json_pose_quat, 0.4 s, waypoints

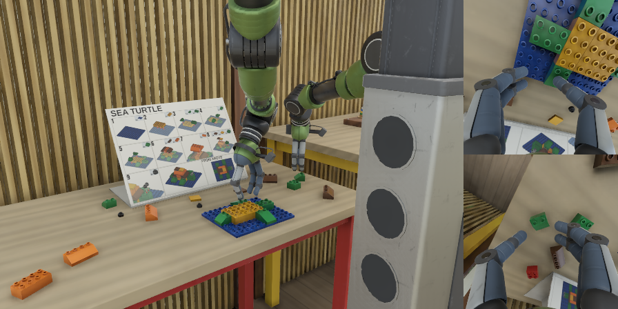R 591 -218 57, 0 0 -100, -79 61 0, 44, tips 0 -31 146, 12 30 147, -12 30 147. L 469 35 41, 0 1 -100, -47 88 1, 40, tips 0 29 144, 12 -28 147, -12 -29 147. Base. Camera -451 475 438, 88 -38 -27, -40 -92 -1
{"right": {"position": [0.591, -0.218, 0.057], "rotation": [0.000, 0.442, -0.897, 0.000], "gripper": 0.044, "thumb": [0.000, -0.031, 0.146], "index": [0.012, 0.030, 0.147], "middle": [-0.012, 0.030, 0.147]}, "left": {"position": [0.469, 0.035, 0.041], "rotation": [0.001, 0.241, -0.970, -0.005], "gripper": 0.040, "thumb": [0.000, 0.029, 0.144], "index": [0.012, -0.028, 0.147], "middle": [-0.012, -0.029, 0.147]}, "base": [0.000, 0.000, 0.000]}

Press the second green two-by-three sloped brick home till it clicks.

{"right": {"position": [0.592, -0.218, 0.057], "rotation": [0.001, 0.442, -0.897, -0.001], "thumb": [0.000, -0.031, 0.145]}, "left": {"position": [0.470, 0.034, 0.049], "rotation": [0.000, 0.241, -0.970, 0.000], "gripper": 0.042, "thumb": [0.000, 0.032, 0.148], "middle": [-0.012, -0.028, 0.147]}}
